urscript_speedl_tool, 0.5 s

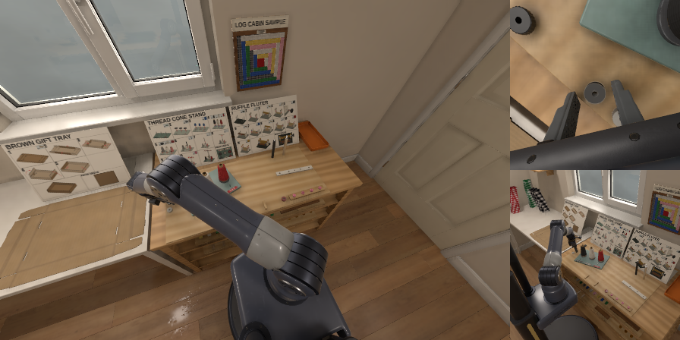R -428 756 408, 3 98 17, 98 0 -21, 42. Base. Camera 1532, 0 78 63, 100 0 0

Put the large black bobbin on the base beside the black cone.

speedl(in_tool([0.001, 0.001, 0.001, 0.00, 0.00, 0.00]), a=5)
rq_move(215)
set_base([0.000, 0.000, 0.000])
